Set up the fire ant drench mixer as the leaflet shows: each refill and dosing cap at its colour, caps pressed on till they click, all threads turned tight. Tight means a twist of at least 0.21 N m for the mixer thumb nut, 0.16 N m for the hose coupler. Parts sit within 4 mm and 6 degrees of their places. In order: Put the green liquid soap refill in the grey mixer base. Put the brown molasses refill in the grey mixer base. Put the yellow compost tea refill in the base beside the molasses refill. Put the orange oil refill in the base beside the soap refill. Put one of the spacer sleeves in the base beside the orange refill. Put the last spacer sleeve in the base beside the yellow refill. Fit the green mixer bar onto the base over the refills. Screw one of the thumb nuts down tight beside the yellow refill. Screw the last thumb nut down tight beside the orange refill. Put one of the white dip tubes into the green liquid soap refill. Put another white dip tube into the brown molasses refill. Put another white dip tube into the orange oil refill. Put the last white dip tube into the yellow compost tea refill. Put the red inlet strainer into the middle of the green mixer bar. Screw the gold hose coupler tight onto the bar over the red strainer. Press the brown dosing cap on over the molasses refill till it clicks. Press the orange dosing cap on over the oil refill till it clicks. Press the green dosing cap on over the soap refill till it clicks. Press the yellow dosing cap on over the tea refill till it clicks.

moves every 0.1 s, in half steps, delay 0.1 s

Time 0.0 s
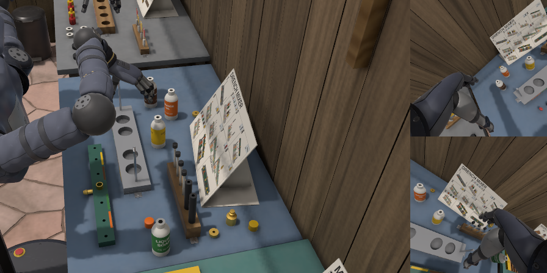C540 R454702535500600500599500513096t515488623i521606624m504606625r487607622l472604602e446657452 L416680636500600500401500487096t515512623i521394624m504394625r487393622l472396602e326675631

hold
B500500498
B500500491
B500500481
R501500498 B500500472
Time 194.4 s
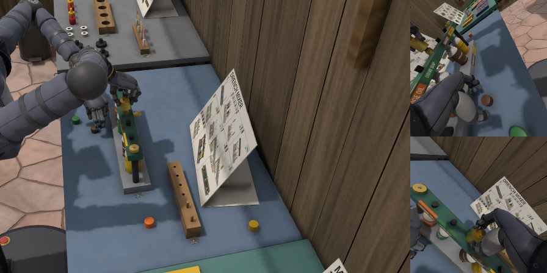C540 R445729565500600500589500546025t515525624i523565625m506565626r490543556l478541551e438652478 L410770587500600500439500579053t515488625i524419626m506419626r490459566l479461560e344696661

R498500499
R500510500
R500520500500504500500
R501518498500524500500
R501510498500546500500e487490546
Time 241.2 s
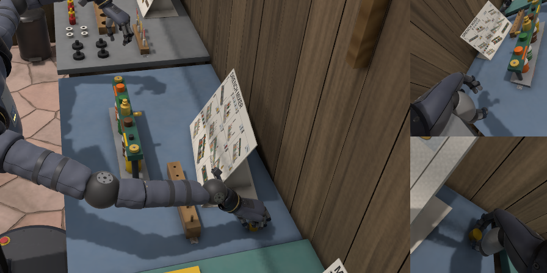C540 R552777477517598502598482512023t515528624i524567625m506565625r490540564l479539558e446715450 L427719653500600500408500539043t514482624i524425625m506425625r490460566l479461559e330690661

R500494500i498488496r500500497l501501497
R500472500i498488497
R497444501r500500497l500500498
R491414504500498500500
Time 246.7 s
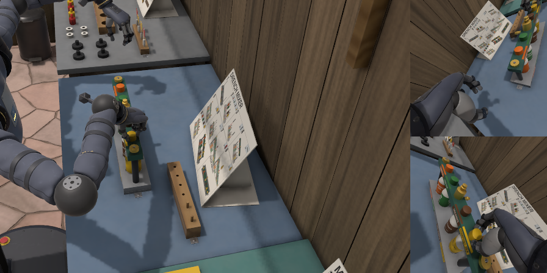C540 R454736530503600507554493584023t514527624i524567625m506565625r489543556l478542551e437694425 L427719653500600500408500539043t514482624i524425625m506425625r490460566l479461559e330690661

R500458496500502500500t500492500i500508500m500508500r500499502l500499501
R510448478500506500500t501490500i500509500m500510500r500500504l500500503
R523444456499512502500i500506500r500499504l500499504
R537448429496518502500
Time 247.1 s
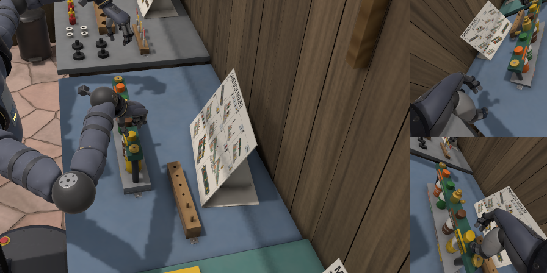C540 R455727528504600507556492583039t514520624i524575625m506573625r490542558l478541552e436691424 L427719653500600500408500539043t514482624i524425625m506425625r490460566l479461559e330690661

R545458406496524502500r501497504l501498504
R550468397496526502500m501501500r500498505
R553478397496526502500l501499503e449496449
R553484397496526502500r500500502
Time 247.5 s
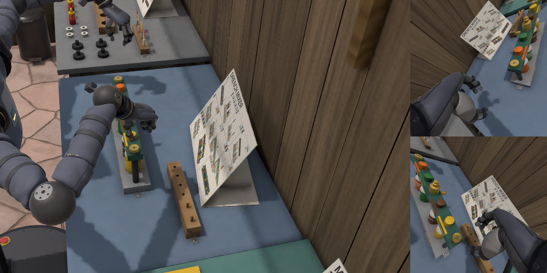C540 R463719512503600505567494574046t515516624i524577625m506577625r490540562l478540557e427689413 L427719653500600500408500539043t514482624i524425625m506425625r490460566l479461559e330690661

R552488398496526502500r500500501l501500502
R550496402496526502500r500500501
R546502409496524502500
R539508425496520502500
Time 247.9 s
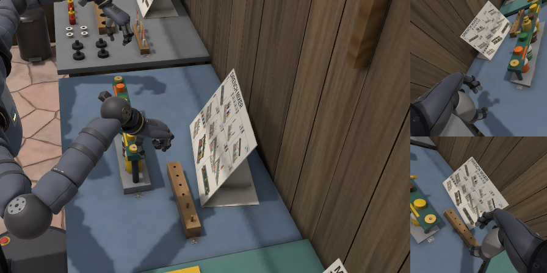C540 R476715487501600502582498557047t515516624i524577625m507578625r490540566l479539560e417690404 L427719653500600500408500539043t514482624i524425625m506425625r490460566l479461559e330690661

R530512441497516501500
R520516461497510501500
R513518478
R505512491500502500500
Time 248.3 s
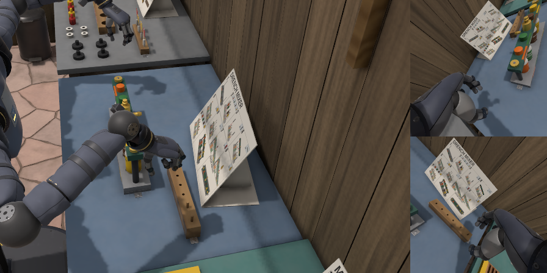C540 R483718473500600500588500547047t515516624i524577625m507578625r490540566l479539560e413691401 L427719653500600500408500539043t514482624i524425625m506425625r490460566l479461559e330690661

hold
hold
hold
R500500500
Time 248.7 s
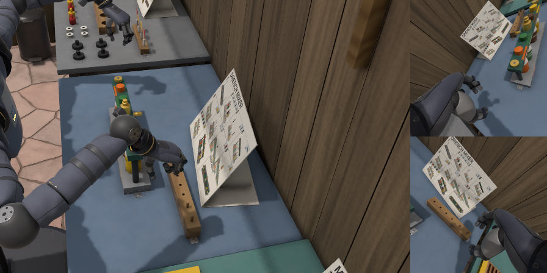C540 R484719472500600500589500546047t515516624i524577625m507578625r490540566l479539560e412692401 L427719653500600500408500539043t514482624i524425625m506425625r490460566l479461559e330690661

hold
hold
hold
hold
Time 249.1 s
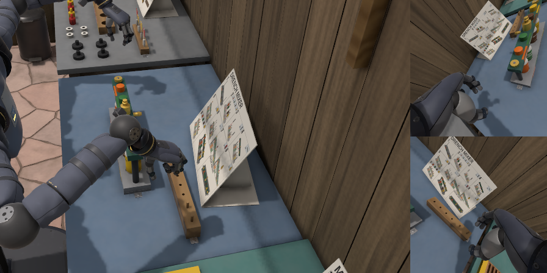C540 R484719472500600500589500546047t515516624i524577625m507578625r490540566l479539560e412692401 L427719653500600500408500539043t514482624i524425625m506425625r490460566l479461559e330690661

hold
hold
hold
hold
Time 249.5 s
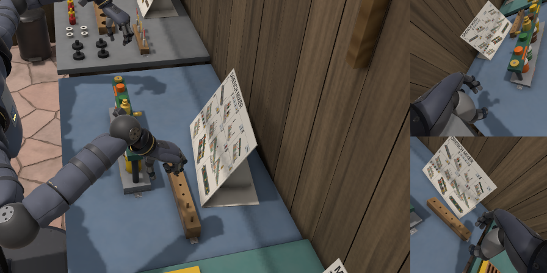C540 R484719472500600500589500546047t515516624i524577625m507578625r490540566l479539560e412692401 L427719653500600500408500539043t514482624i524425625m506425625r490460566l479461559e330690661

done
